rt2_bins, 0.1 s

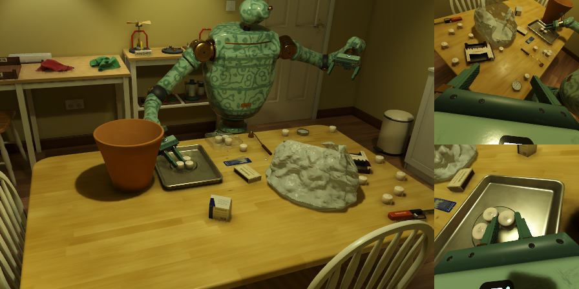R 550 -485 36, 74 41 -54, 49 -87 0, 34. L 408 380 320, 46 -67 -58, -82 -58 1, 110. Base. Camera 1925 -863 810, -84 33 -43, 35 94 4

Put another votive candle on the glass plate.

0 128 128 127 128 128 128 198 128 128 128 128 128 128 0 128 128 128
